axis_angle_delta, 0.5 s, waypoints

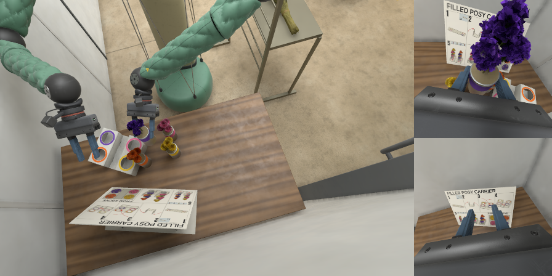R 971 -154 421, 81 8 -58, 10 -99 0, 39. L 862 -33 269, 84 -16 -53, -19 -98 0, 53. Base. Camera 1168 248 1059, -32 -4 -95, 9 99 -7

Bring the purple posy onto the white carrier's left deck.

right position: 0.0 0.0 0.0; rotation: -0.95 -0.23 0.21 0.1
left position: -6.1 -8.2 -11.9; rotation: 0.09 0.04 -1.00 3.5; gripper: 4.4
base: 0.0 0.0 0.0
